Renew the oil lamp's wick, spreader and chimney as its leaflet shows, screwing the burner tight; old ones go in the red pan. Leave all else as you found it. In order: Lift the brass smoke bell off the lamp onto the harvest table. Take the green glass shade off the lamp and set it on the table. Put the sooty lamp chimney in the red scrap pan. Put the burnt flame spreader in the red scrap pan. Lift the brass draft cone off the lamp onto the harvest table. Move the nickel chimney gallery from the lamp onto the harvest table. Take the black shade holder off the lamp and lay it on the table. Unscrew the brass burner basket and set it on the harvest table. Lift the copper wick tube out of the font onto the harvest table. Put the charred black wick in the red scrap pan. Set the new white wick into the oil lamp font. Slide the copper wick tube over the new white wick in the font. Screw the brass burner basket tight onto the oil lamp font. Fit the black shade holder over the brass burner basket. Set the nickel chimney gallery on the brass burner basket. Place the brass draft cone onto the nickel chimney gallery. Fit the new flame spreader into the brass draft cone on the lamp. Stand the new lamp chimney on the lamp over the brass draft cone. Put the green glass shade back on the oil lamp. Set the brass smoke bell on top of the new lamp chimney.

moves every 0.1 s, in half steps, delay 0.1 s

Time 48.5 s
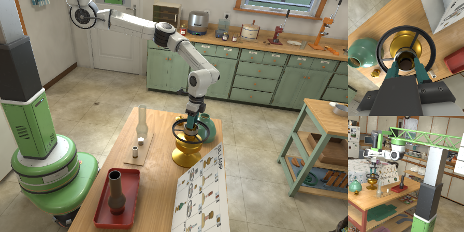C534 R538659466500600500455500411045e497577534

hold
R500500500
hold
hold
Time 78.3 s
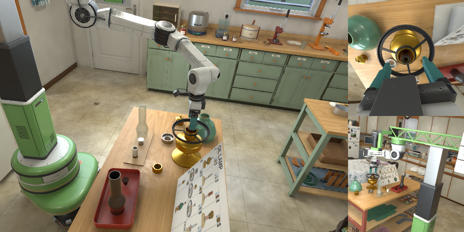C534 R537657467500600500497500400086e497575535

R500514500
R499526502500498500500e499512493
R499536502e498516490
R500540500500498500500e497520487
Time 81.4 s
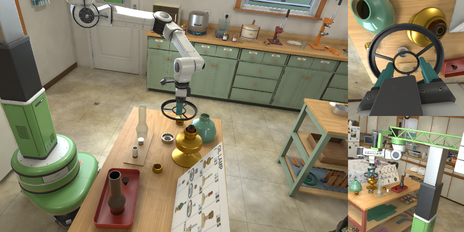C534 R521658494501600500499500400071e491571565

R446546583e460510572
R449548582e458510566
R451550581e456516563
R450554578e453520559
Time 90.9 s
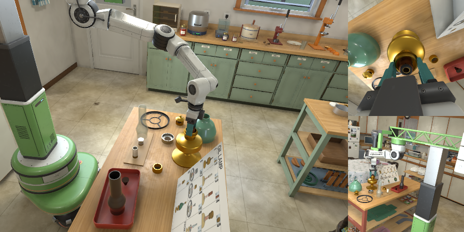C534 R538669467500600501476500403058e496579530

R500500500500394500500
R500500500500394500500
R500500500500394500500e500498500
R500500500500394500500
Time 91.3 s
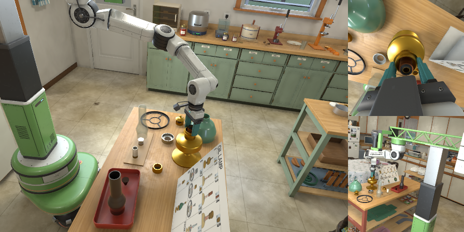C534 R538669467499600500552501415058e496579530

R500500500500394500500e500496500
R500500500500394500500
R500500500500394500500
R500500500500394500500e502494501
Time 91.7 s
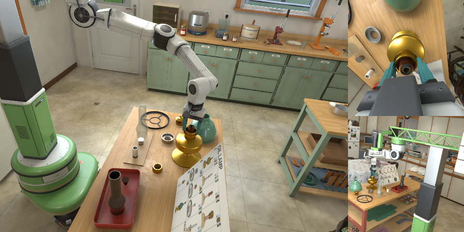C534 R538669466499600500597501477058e496578530

R500500500500400500510
R500500500500438500500
R500500500500478500500
R500500500500496500500
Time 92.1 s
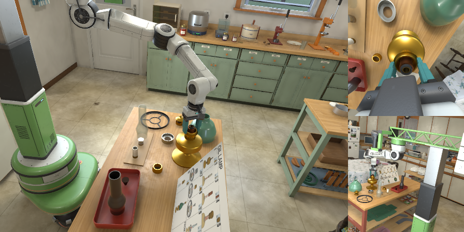C534 R538669467500600499591501542058e496577530

hold
hold
hold
hold
R500500500500546500500
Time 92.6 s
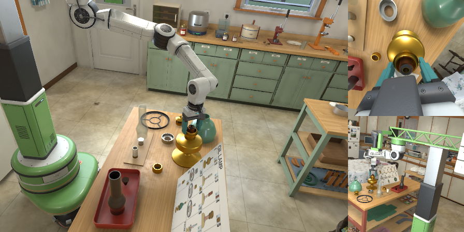C534 R538669467500600499590501544068e496578530

R500500500500592500500e498500499
R499500502500608500500
R500498500501610498500
R500500500500610500500e500500500
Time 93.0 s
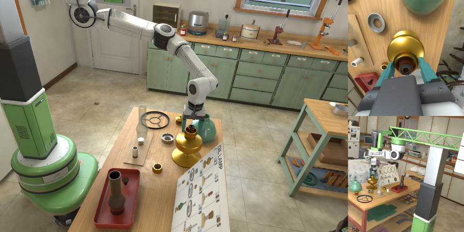C534 R538669467499600500600501492068e496578530

R498498499500610500500
R500498500500610500500
R500500500500610500500e498500499
R500500500500610500500
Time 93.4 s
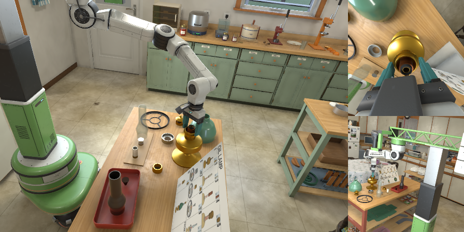C534 R538669467500600500561500421068e496579530

R500498500500610500500
R499500502500610500500e500500500
R499500502501610498500
R500498500501610498500
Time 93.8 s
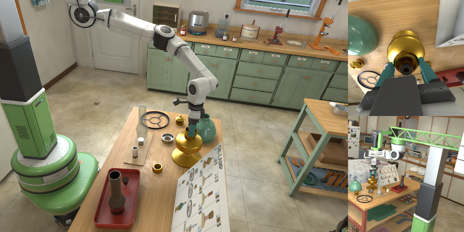C534 R538669467499600500484500401068e496579530

R500500500500610500500e501500498
R500500500500610500500
R498498499500610500500
R500498500500610500500e500502500
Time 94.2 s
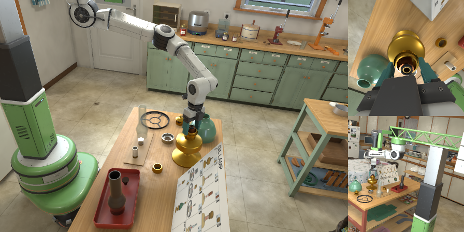C534 R538669467500600500417500445068e496579530

R500500500500610500500
R500500500501610498500e503498499
R500500500501610498500
R500498500500610500500
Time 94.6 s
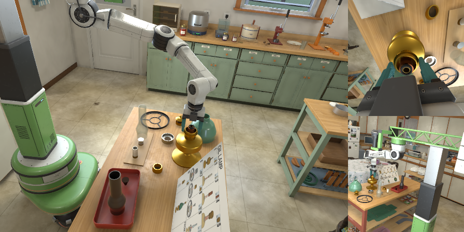C534 R538669467500600500403500523068e496579531

R500498500500608500500e500498500
R500500500500608500500
R498500499500610500500
R497500501500610500500e499502502
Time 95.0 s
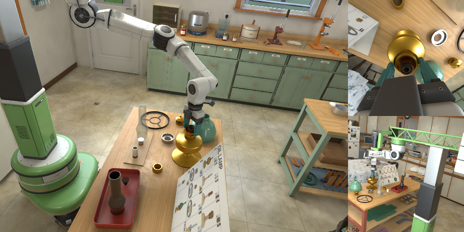C534 R538669466500600500451500587068e496579531

R500498500500610500500
R500498500500610500500e500498500
R500502500500602500500
R500500500500564500500
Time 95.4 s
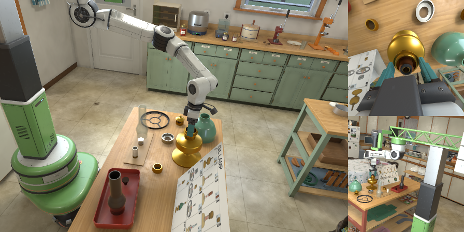C534 R538669467500600500530500595068e496580531

R498500499500524500500
R500498500
R500498500500500500483
hold
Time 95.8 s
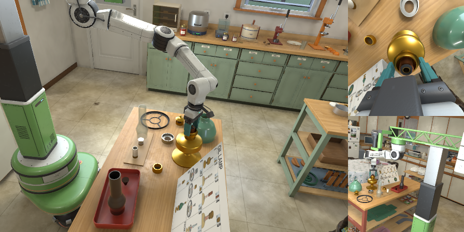C534 R538669466500600500556500583068e496580531

hold
hold
hold
hold
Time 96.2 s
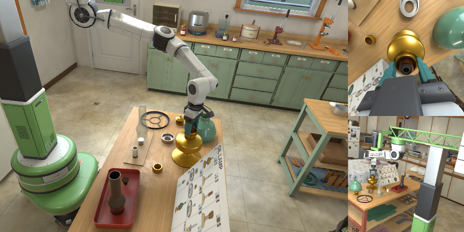C534 R538669466500600500556500583058e496580531

hold
R500500500500500500490
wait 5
R500500500500454500500e500496500
R500500500500408500500
R500500500500392500500e499498502
R500500500500390500500
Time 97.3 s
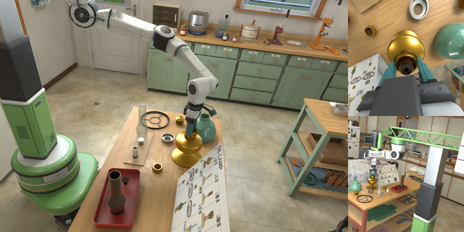C534 R538669466500600500526500597057e496580531

R500500500500390500500e500496500
R500500500500390500500
R500500500500390500500e500498500
R500500500500390500500
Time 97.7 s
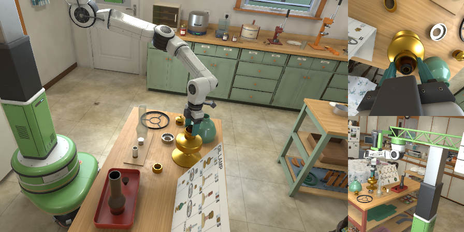C534 R538669467500600500447500585057e496580531

R500500500500390500500e501496498
R500500500500388500500
R500500500500388500500
R500500500500390500500e501496498
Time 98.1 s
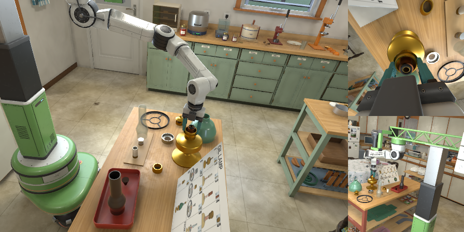C534 R538669467500600500402500519057e496579531

R500500500500390500500
R500500500500390500500
R500500500500390500500e501498498
R500500500500390500500
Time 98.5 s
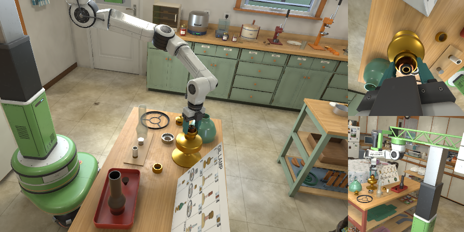C534 R538669467500600500419500441057e496579531

R500500500500390500500
R500500500500390500500e502498496
R500500500500390500500
R500500500500390500500e501496498
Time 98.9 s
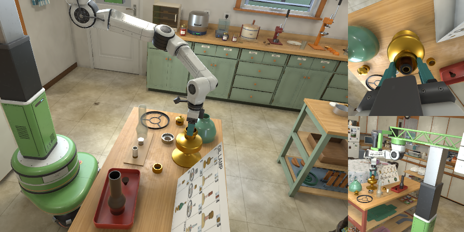C534 R538668467500600500489500401057e496579530

R500500500500390500500
R500500500500390500500
R500500500500388500500e500498500
R500500500500388500500
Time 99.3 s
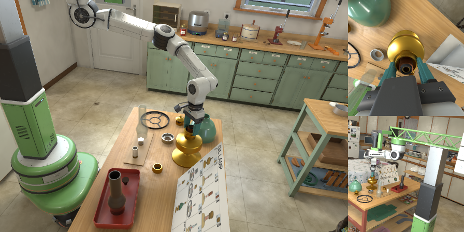C534 R538668466500600500565500424057e496578530

R500500500500390500500e500494500
R500500500500390500500
R500500500500390500500e500496500
R500500500498398499510
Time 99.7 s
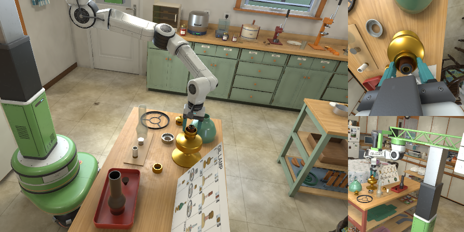C534 R538668466500600500600500497057e496578530

R500500500500436500500
R500500500500476500500
hold
hold
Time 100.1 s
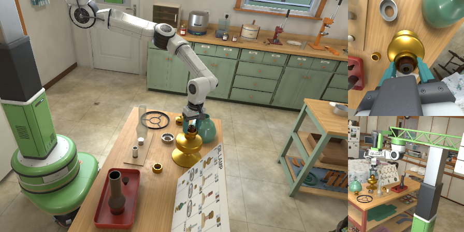C534 R538668466500600500590500545058e496578530

hold
hold
hold
R499500502500546500500e500496500
R499500502500592500500
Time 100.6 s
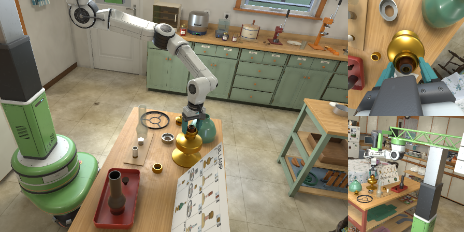C534 R538668466500600500591500541067e496578530

R500498500500608500500
R500498500500610500500e500502500
R500500500500610500500
R498500499500610500500e499500497
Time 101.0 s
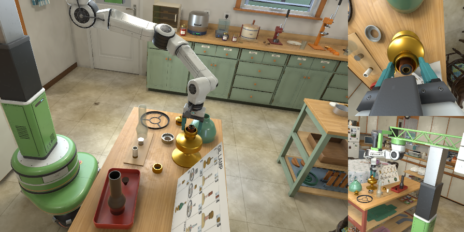C534 R538668467500600500593500462067e496578530

R498500499500610500500
R500498500500610500500
R500500500500610500500e500500500
R502498501500610500500
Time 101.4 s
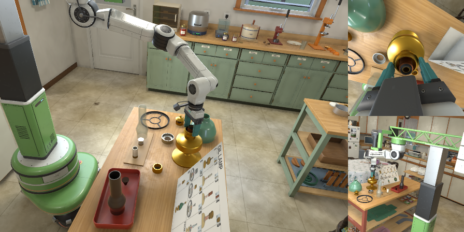C534 R538669467499600500536500407067e496579530

R500498500500610500500
R500500500500610500500e500500500
R499500502501610498500
R500498500501610498500
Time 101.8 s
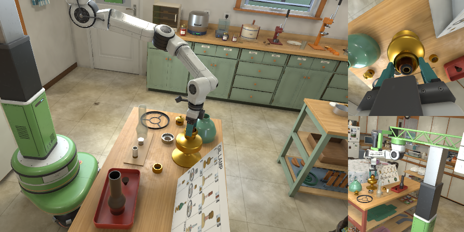C534 R538669467500600500456500410067e496579530

R500498500500610500500e500498500
R500500500500610500500
R500500500500610500500
R497500501500610500500e502500501
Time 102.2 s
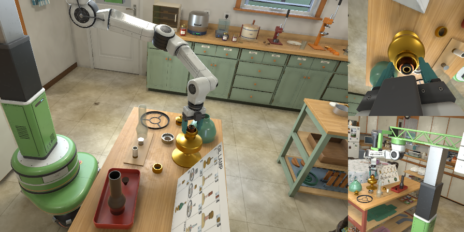C534 R538668467500600500404500472067e496579531

R500498500500610500500
R500498500501610498500
R500500500501608498500e500500500
R500500500500610500500
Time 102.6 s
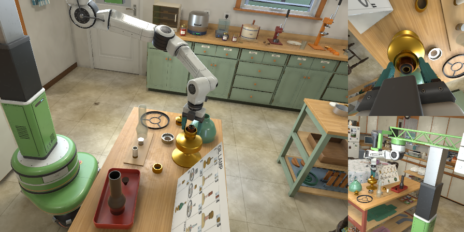C534 R538668467501600500414500551067e496579531

R500498500500610500500e500498500
R500500500500610500500
R500498500500610500500
R498500499500610500500e500500500
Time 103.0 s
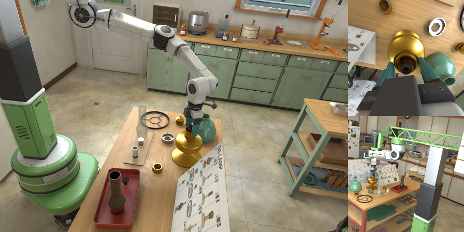C534 R538668467500600500479500598067e496579531

R498500499500610500500
R498500499500602500500
R499500502500564500500
hold
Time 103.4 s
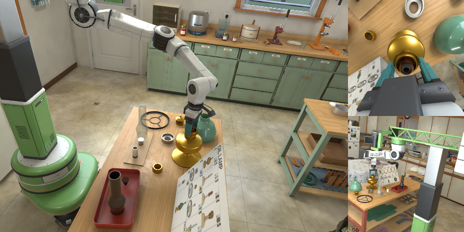C534 R538669467500600500552500586067e496580531

hold
R501498498500500500483
hold
hold
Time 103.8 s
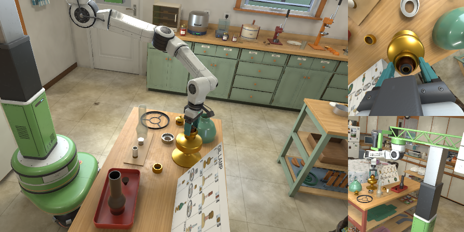C534 R538668466500600500556500583067e496580531

hold
R499500502
hold
hold
R500500500500500500490
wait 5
R499500502500454500500e502492501
R499500502500408500500
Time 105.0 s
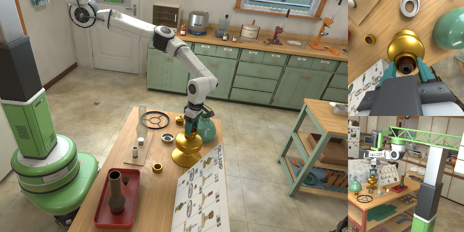C534 R538668466500600500555500583057e496580531

R499500502500392500500
R500500500500390500500e500496500
R500500500500390500500
R500500500500390500500
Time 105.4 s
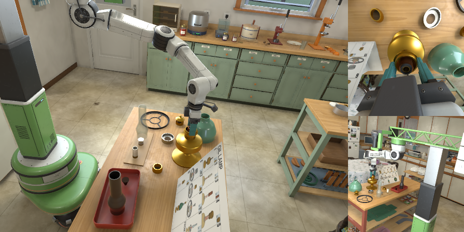C534 R538668467500600500485500599057e496579531

R500500500500390500500e500496500
R500500500500390500500
R500500500500390500500
R500500500500390500500e499500497
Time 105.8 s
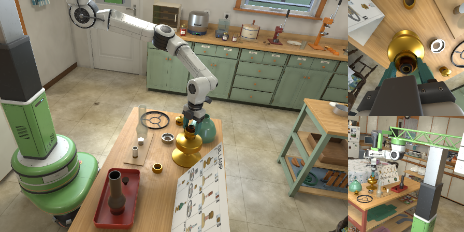C534 R538668467500600500417500556057e496579531

R500500500500390500500
R500500500500390500500e502496496
R500500500500390500500
R501500498500390500500e499498497
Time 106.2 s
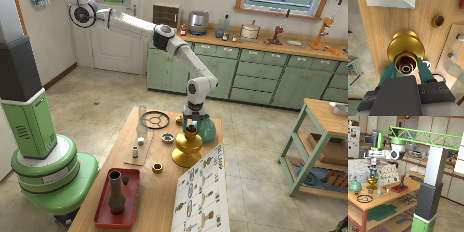C534 R538668467500600500403500478057e496579531

R501500498500390500500
R501500498500390500500e499498497
R502500501500390500500
R502500501500390500500e501498498
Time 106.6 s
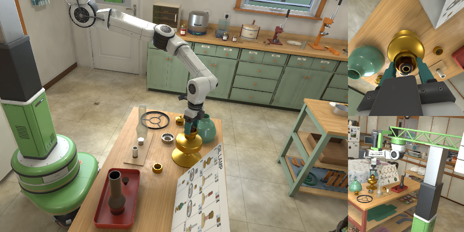C534 R538668467500600501450500413057e496578530

R502500501500390500500
R502500501500390500500e501498498
R502500501500390500500
R502500501500390500500e500498500
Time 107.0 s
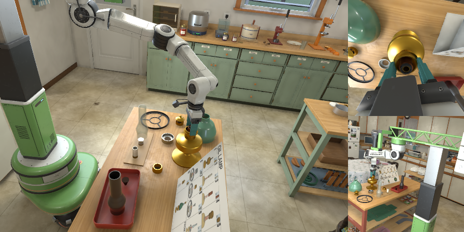C534 R538668466499600500529500404057e496578530

R502500501500388500500
R502500501500390500500e500496500
R502500501500390500500
R502500501500390500500
